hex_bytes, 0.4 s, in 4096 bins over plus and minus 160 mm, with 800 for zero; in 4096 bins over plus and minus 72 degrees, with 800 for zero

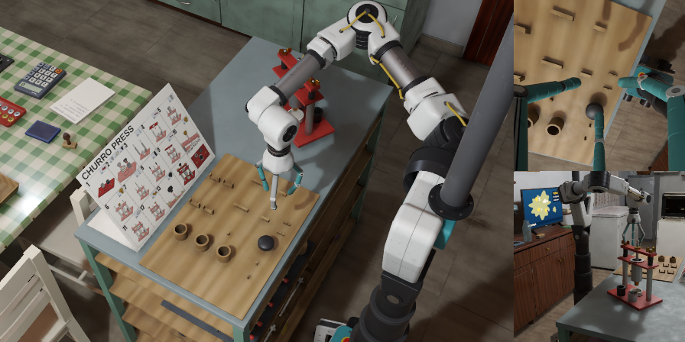R 54 1316 953, 0 100 0, 75 0 -66, 62, tips 0 -37 200, 32 19 200, -32 18 200. Base. Camera 1461, 0 78 62, 100 0 0

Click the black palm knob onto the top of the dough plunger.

4F294AA0A800800800A54800800800800800800800800800800800800
